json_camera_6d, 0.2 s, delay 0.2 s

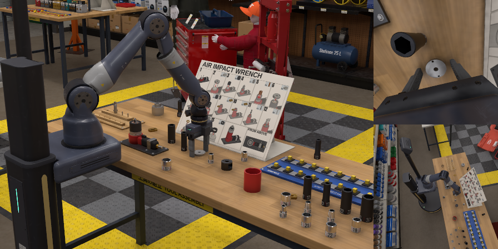R 49 106 2205, 0 94 33, 68 -24 70, 73. Base. Camera 833, 0 -95 -33
{"arm": {"position": [0.049, 0.106, 2.205], "rotation": [-0.737, -0.223, 0.638, 0.676, -0.242, 0.696], "gripper": 0.073}, "base": [0.000, 0.000, 0.000]}

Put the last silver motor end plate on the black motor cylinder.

{"arm": {"position": [0.049, 0.107, 2.205], "rotation": [-0.737, -0.223, 0.638, 0.676, -0.242, 0.696], "gripper": 0.028}, "base": [0.000, 0.000, 0.000]}
